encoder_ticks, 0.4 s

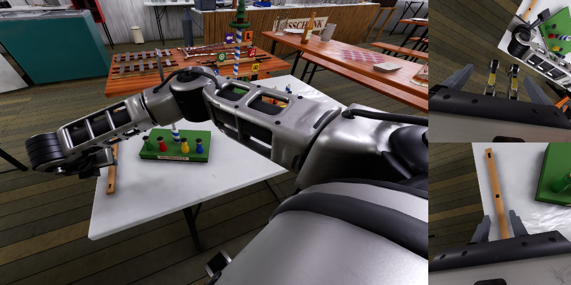R joints 85 -2 -104 72 -123 79 99, 548 36 51, 51 -16 -85, -30 -96 0, 42. L joints 135 32 -103 96 -51 98 -118, 386 120 355, 0 0 -100, 0 -100 0, 110. Torso joints 314. Base. Head -38 45. Camera 104 -50 449, 56 -43 -71, -61 -79 0
3019,2030,870,2865,646,2942,3170,42,3586,2410,871,3136,1464,3163,707,110,314,0,0,2048,1620,2561

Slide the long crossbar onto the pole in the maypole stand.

2986,2023,854,2807,629,2898,3148,42,3586,2410,871,3137,1464,3163,707,110,314,0,0,2048,1622,2560
